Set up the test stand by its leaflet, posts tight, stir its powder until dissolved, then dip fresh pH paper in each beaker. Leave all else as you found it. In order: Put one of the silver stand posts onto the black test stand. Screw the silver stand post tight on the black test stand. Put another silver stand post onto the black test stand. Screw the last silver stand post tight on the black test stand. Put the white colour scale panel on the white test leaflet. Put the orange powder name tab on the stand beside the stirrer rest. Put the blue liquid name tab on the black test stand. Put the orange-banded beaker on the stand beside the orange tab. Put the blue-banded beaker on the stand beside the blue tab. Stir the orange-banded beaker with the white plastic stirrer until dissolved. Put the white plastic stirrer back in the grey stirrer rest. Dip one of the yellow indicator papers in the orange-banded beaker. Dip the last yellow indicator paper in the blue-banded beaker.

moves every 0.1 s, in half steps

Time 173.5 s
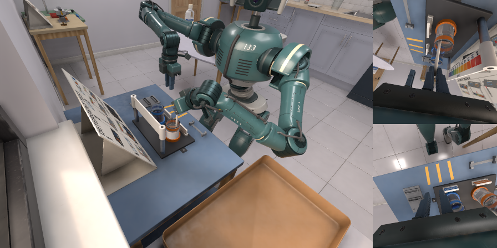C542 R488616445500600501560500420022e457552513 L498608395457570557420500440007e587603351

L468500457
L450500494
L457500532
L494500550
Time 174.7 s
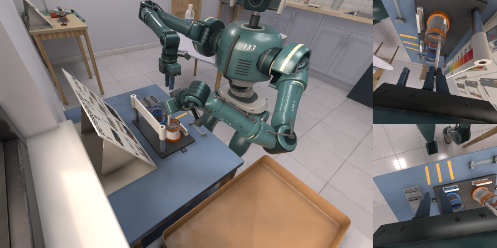C542 R488616445500600501560500420022e457552513 L489608396458570557420500440007e580602353

L532500543
L550500506e543502485
L543500468
L506500458
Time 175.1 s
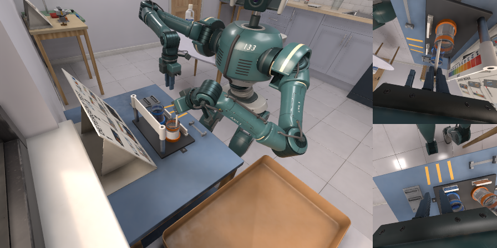C542 R488616445500600501560500420022e457552513 L498608395457570557420500440007e587602351

L472502469
L471500486
hold
hold
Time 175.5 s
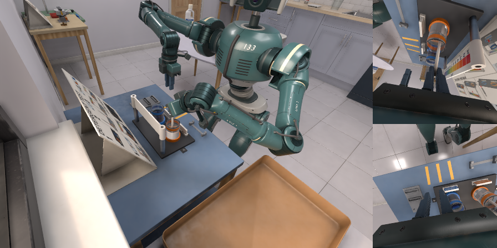C542 R488616445500600501560500420022e457552513 L494608392457570557420500440007e584601351

hold
hold
hold
hold
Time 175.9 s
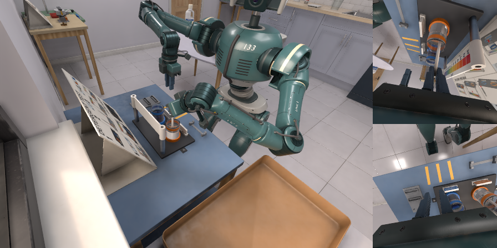C542 R488616445500600501560500420022e457552513 L494608392457570557420500440007e584601351

L481500512
L466500527
L493500538
L532500536
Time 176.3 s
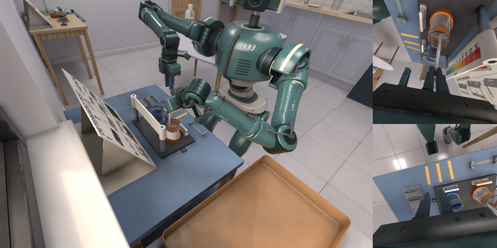C542 R487617445500600501560500420022e457552513 L491609399457570557420500440007e581602353

L549498504
L542498466
L506500450
L466502458
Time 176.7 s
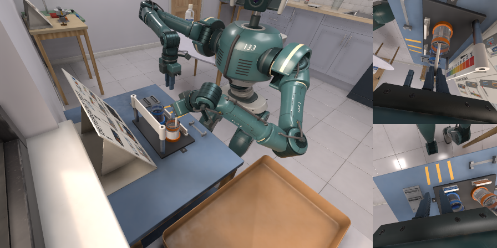C542 R488616445500600501560500420022e457552513 L496608392457570557420500440007e588602351

L451500496
L458500534
L494500550
L534500542
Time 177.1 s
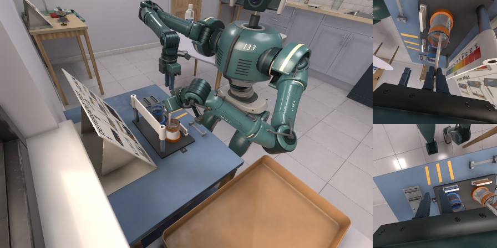C542 R487616445500600501560500420022e457552513 L491609399457570557420500440007e580602353

L549500504
L541498464
L506500450
L466500458
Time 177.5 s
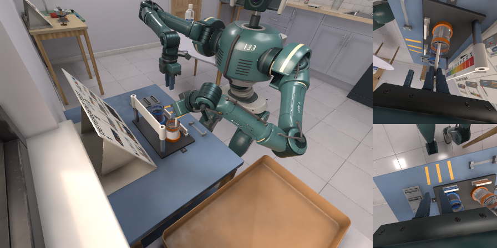C542 R488616445500600501560500420022e457552513 L496608392457570557420500440007e587603351

L451500496e459484509
L458500534
L494500550
L534500542
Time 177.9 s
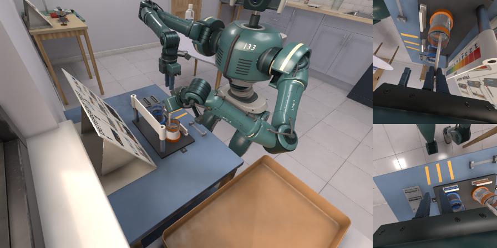C542 R487617445500600501560500420022e456552513 L491608399457570557420500440007e581601353

L549500504
L542500466
L506500450
L466500458
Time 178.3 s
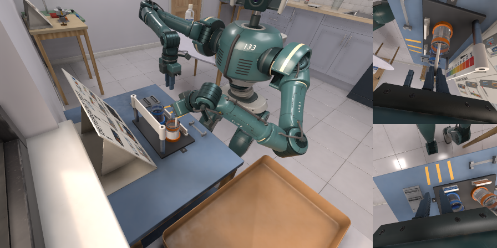C542 R488616445500600501560500420022e457552513 L496608392457570557420500440007e588602351

L451500496
L458500534
L494500550
L534500542
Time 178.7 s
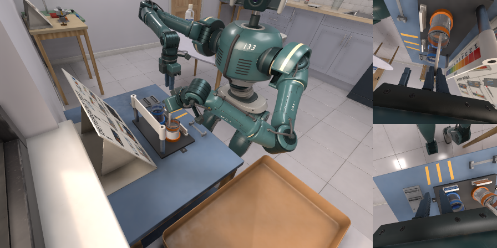C542 R487616445500600501560500420022e456552513 L492609399457570557420500440007e580602353

L549500504
L542498466
L504500451
L466500458
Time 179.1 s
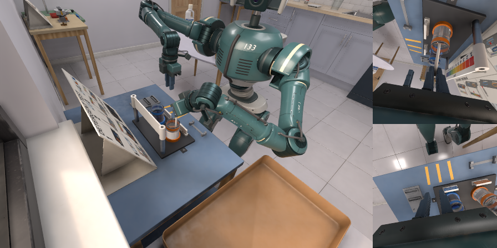C542 R488616445500600501560500420022e457552513 L496608392457570557420500440007e587603351

L451500496
L458502534
L494500550e489498504
L534500542e522502491
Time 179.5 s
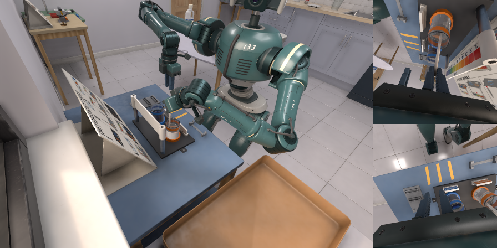C542 R488617445500600501560500420022e456552513 L491608399457570557420500440007e581601353

L549498504e542508487
L542500466e544504486
L506500450
L468502457
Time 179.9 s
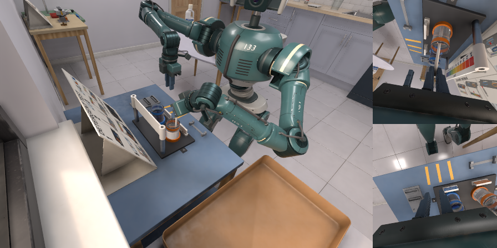C542 R488616445500600501560500420022e457552513 L496608392457570557420500440007e588602350

L451500496
L456500534
L494500550
L534498542
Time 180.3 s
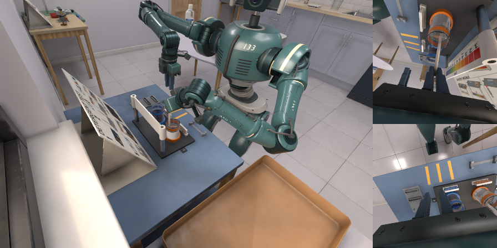C542 R487616445500600501560500420022e457552513 L491608398457570557420500440007e580601353

L551500503
L542500466
L504500451
L467500460
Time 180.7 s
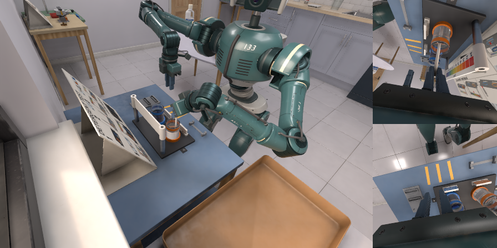C542 R488616445500600501560500420022e457552513 L496608392457570557420500440007e587602351

L451500496
L458500534
L496500549
L534500542
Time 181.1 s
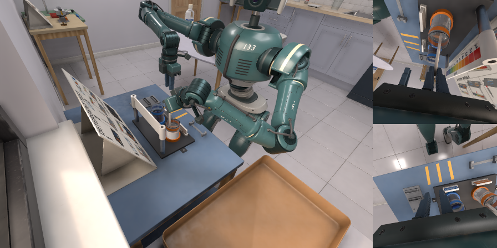C542 R487616445500600501560500420022e457552513 L492608399457570557420500440007e580602353

L549500504
L542498466
L504500451
L466500458
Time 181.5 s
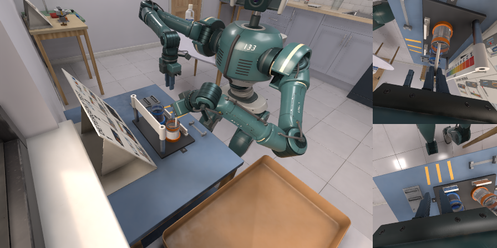C542 R488616445500600501560500420022e457552513 L496608392457570557420500440007e587603351

L451500496e459486509
L457500532
L493500540
L530500530
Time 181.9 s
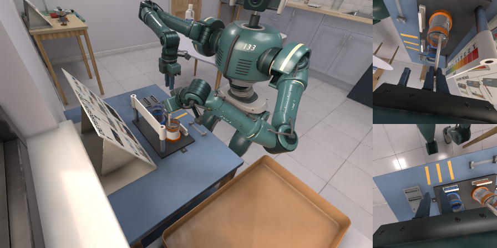C542 R487616445500600501560500420022e457552513 L491608397457570557420500440007e581601353

L530500516
hold
L500500500
hold
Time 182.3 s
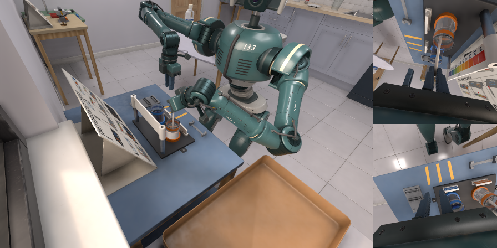C542 R488616445500600501560500420022e457552513 L494608399457570557420500440007e584602352

hold
hold
L519500486
L533500471
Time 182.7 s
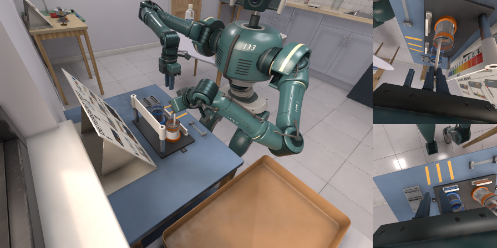C542 R488616445500600501560500420022e457552513 L497608396457570557420500440007e585602351

L507500460
L468500464
L451500498
L458502534
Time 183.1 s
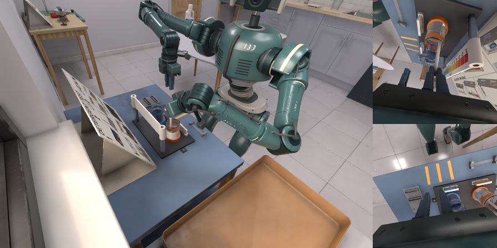C542 R487617445500600501560500420022e457552513 L491608393458570558420500441007e583601352

L494500550
L534500542
L549500504
L541498464
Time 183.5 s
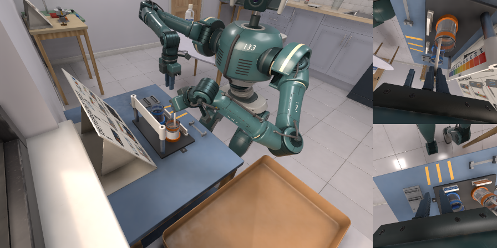C542 R488616445500600501560500420022e457552513 L497608397457570557420499440007e585603352

L506500450
L467502460
L451500496
L458500534e459490510
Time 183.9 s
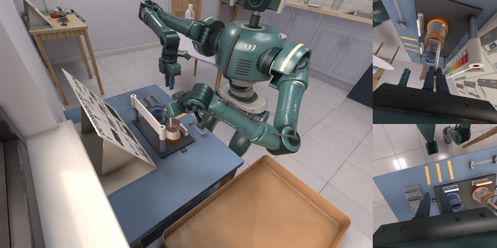C542 R488617445500600501560500420022e457552513 L491609393458570558420500441007e583602352

L494498550
L534500542
L549500504
L542500466
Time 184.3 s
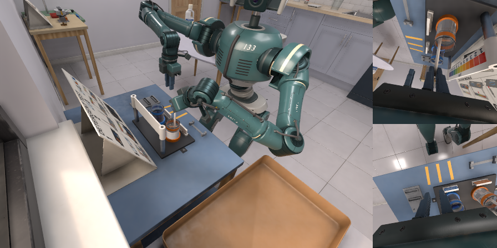C542 R488616445500600501560500420022e457552513 L497608397457570557420499440007e585602351

L506500450
L466500458
L451500496
L458500534
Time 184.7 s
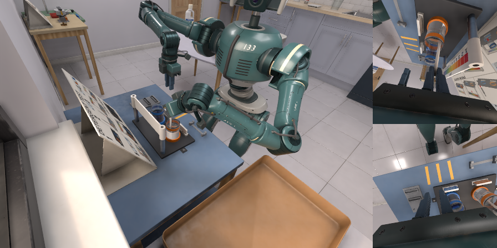C542 R488616445500600501560500420022e457552513 L491609393458570558420500441007e583601352

L496500549
L534500542
L549500504
L542500466
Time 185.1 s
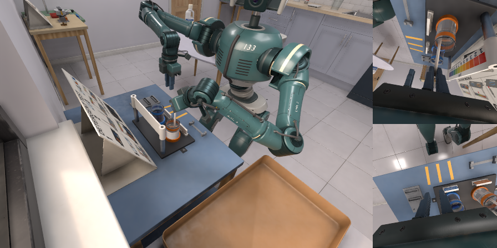C542 R488616445500600501560500420022e457552513 L497608397457570557420499440007e585603351

L504500451
L466500458
L451500496
L458500534
